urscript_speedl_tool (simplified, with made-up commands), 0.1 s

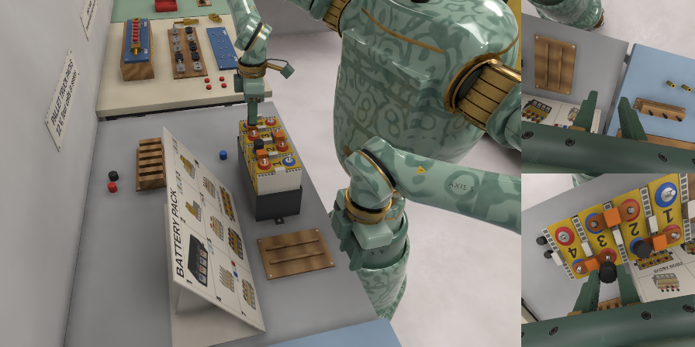R -17 538 807, -1 100 -1, 11 -1 -99, 26. L 168 557 388, 0 100 0, 24 0 -97, 32. Base. Camera 772, 1 68 74, 100 -1 0

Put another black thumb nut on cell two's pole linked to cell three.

right: speedl(in_tool([0.094, 0.109, 0.002, 0.01, 0.07, -2.00]), a=5)
right: rq_move(255)
left: speedl(in_tool([0.000, 0.000, 0.000, 0.00, 0.00, 0.00]), a=5)
left: rq_move(181)
set_base([0.000, 0.000, 0.00])
